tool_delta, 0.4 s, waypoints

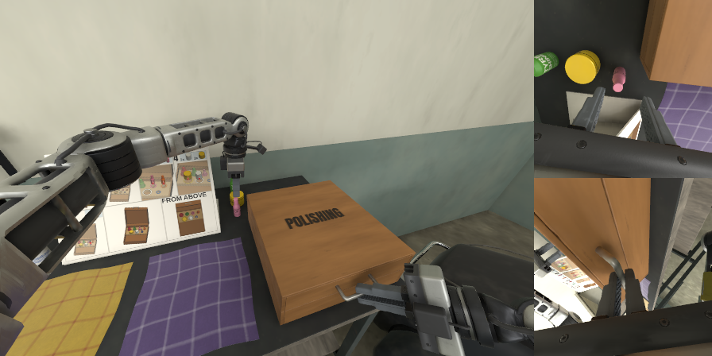R 188 365 184, -75 50 44, 18 79 -58, 8. L -103 329 495, -7 100 0, 17 1 -98, 48. Base. Head 15 30. Camera 452, 0 50 86, 100 0 0

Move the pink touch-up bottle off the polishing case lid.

R501498500501500500492 L503494502500498506500 B500500500
